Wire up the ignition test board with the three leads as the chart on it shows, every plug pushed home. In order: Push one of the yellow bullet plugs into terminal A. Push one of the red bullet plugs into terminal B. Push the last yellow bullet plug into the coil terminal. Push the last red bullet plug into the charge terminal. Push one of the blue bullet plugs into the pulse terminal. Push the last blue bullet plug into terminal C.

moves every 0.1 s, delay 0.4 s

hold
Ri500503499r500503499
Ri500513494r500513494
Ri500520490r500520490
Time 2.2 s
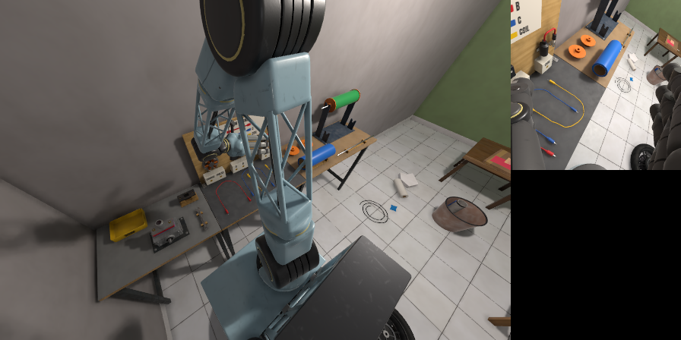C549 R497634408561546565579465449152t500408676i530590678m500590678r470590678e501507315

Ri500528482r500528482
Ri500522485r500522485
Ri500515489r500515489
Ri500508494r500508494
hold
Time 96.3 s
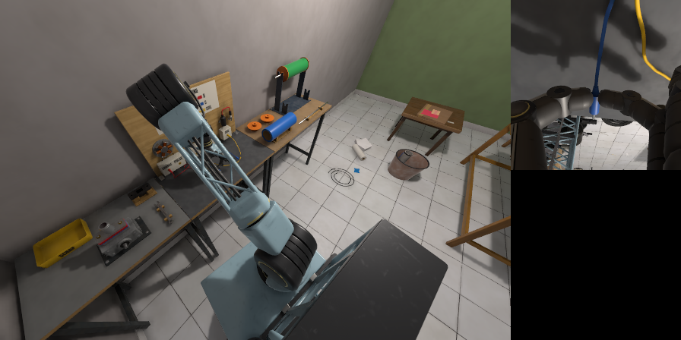C549 R441694417516598486561502579005t500484657i530602674m500513659r470594676e446547343

R486490499506471501500t500515491m500473479e506485483
R486492499506471501500
R486494500506471502500t500517491m500471478
R486496500507472503500m500471477
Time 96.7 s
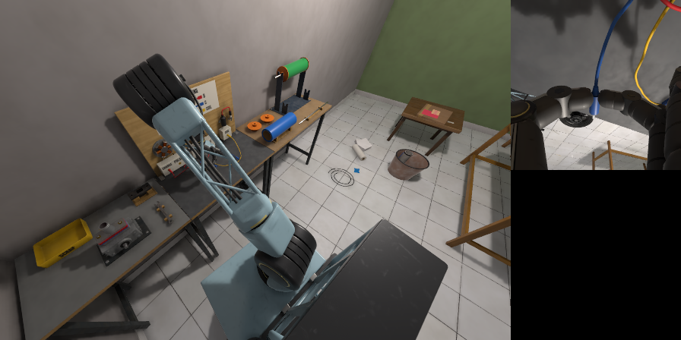C549 R435685417520598500518496598005t500485657i530603674m500513659r470595676e447541336

R486498500507472504500
R486500499507472505500
R486501500506472505500
R486501500506472506500
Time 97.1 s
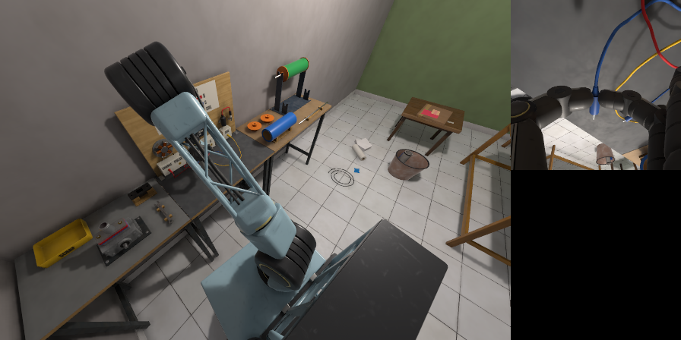C549 R429682417514598516476488596005t500485657i530603674m500513659r470595676e451534330

R487501500505473507500e530492518
R489501500503475507500e531494521
R490501501502477506500e531497523
R490501501502480506500e532499525
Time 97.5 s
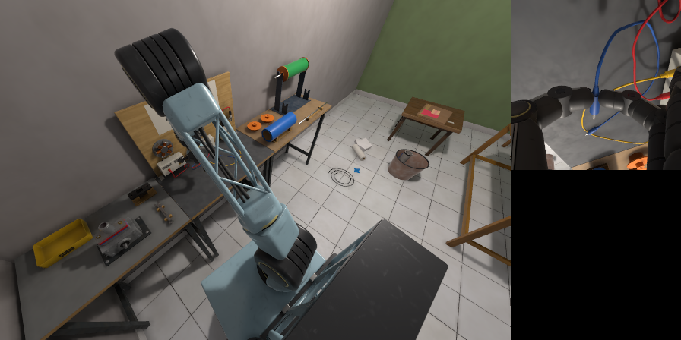C549 R423683418498596527441477578004t500485657i530603674m500513659r470595676e458529330

R492501501502483506500e533500526
R493501501501484505500e534502528
R493501501500484505500m500470476e535505529
R493501501500484505500e535507529
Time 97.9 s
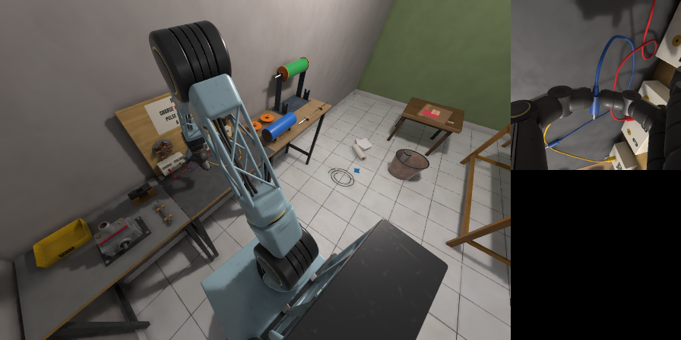C549 R417683417480594528420468551004t500485657i530603674m500513659r470595676e470527338

R493501501500484505500e535509530
R492501501499484506500e536511531
R492501501499482506500e536515532
R491502501499480506500e535518532
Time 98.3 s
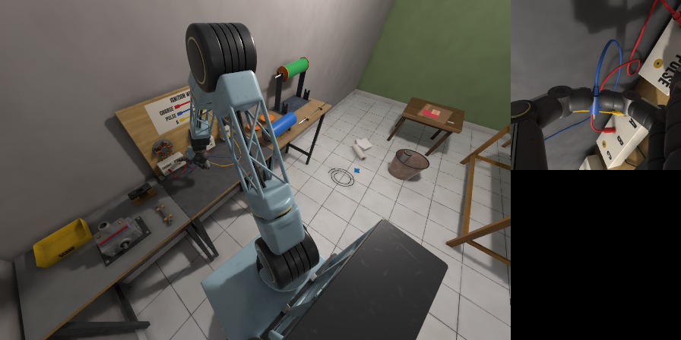C549 R414683418468592524413462530004t500485657i530603674m500513659r470595676e482527348

R489502501498478507500e536523535
R487502502497475508500t500516491m500470474e538530539
R487503503496472509500e536537542
R486504503496471509500
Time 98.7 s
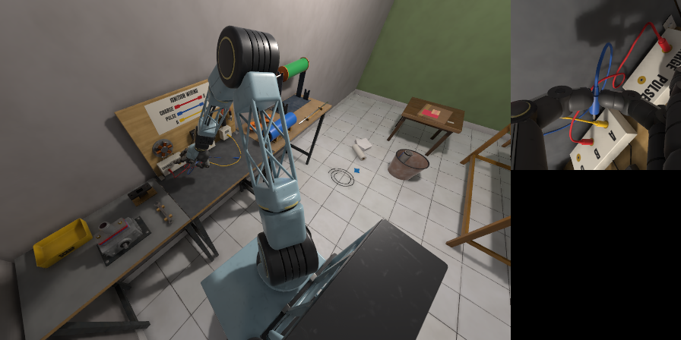C549 R410684417457589515411456508004t500485657i530603674m500513659r470595676e494532359

R485506502495471509500
R484508502494472508500
R483513504493473508500e495553535
R480517504492474509500e479554530
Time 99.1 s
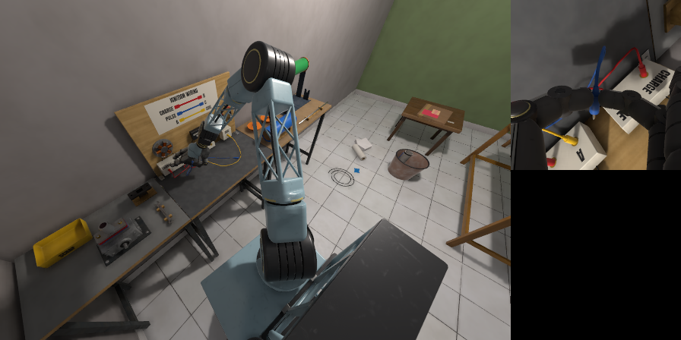C549 R404684418446584494419446477004t500485657i530603674m500513659r470595676e507542373

R481520504492478508500e474551524
R484520503493485506500
R490514502496492504500t500519488m500471480
R496507501498497502500
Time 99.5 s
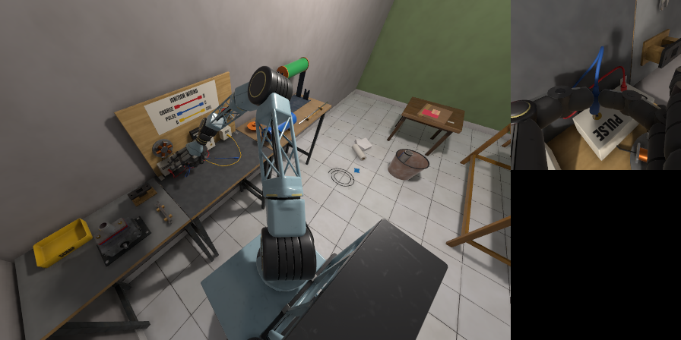C549 R398687418445577469437437455004t500485657i530603674m500513659r470595676e510562388

Rt500516491i500504497m500476485r500498501
Rt500513493i500502499m500479488r500494502
Rt500509495m500484491
R499500501i500504497r500498501
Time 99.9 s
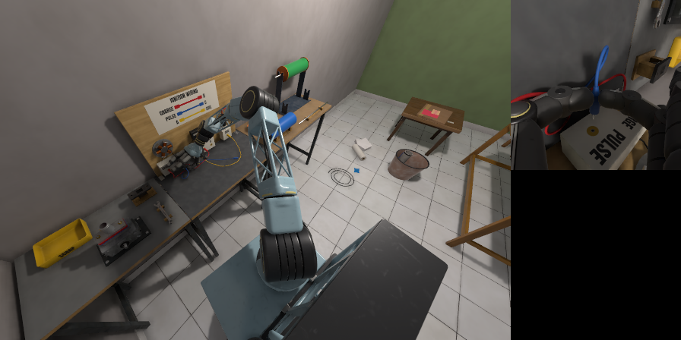C549 R392694419449569449455427448004t500485657i530603674m500513659r470595676e502580396

R496499504499499499500i500504497r500502499
R494500506499498498500
R494500506499498498500i500505497r500503499
R495500505499498499500
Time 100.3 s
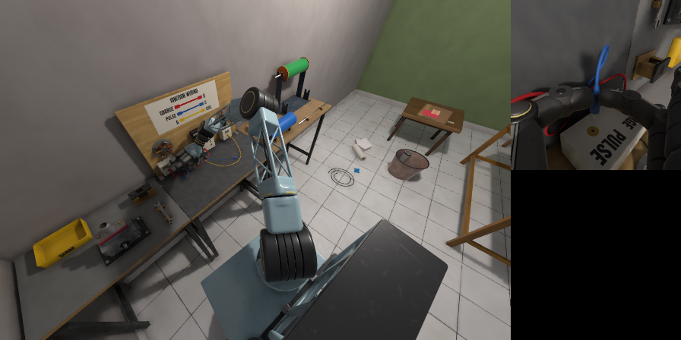C549 R392695419448568448455427448004t500486658i530603673m500513660r470590678e502581397

R496500505
R495500504
R495499504
R495499504
